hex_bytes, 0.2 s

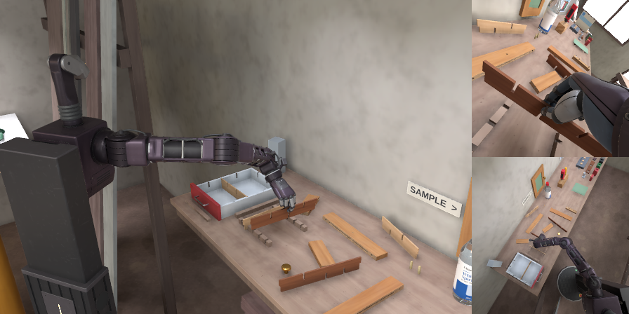R 156 819 1356, 11 99 7, 54 0 -84, 0, tips 13 33 104, 19 45 106, 5 45 105, -8 32 50, -18 34 44. Base. Camera 1796, -2 41 91, 100 5 0

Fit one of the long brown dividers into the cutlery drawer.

7FC7C77FC8237FD702FFF800800800800800800800800800800800800800800800800800800
